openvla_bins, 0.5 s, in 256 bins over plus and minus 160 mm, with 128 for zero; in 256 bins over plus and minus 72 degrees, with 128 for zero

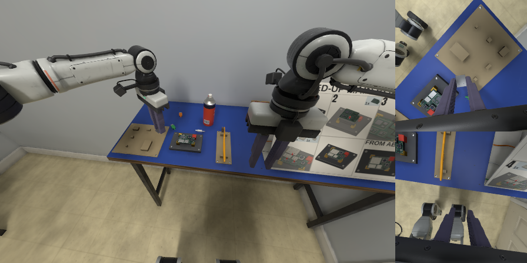R 168 83 371, -1 76 65, 99 9 -9, 30. L -154 -14 563, 0 71 71, -70 -50 50, 24. Base. Head 2 45. Camera 1253, 0 -71 -71

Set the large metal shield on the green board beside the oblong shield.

128 128 128 128 128 128 59 157 130 123 128 66 65 41 128 128 128 128 128
